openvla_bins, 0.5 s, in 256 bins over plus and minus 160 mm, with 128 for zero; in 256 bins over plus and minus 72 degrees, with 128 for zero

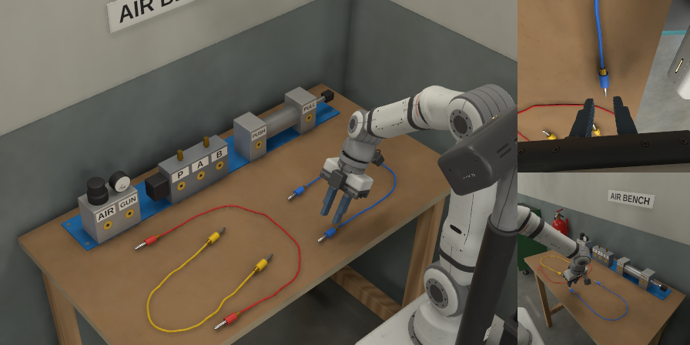R 168 97 1828, -32 88 36, 69 48 -54, 26. Base. Camera 1314, 1 -77 -64

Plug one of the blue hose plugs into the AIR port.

132 129 131 127 125 127 60 128 128 128
